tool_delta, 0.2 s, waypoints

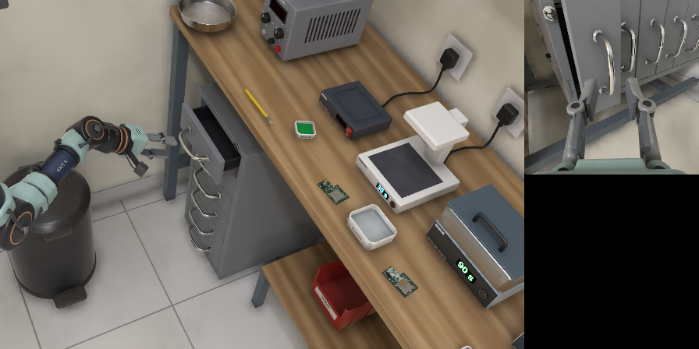R -61 1126 1026, 75 52 42, -45 86 -25, 34. Camera 1199, 13 75 65, 99 -16 0

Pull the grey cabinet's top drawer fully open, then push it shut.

R498501508500501501500
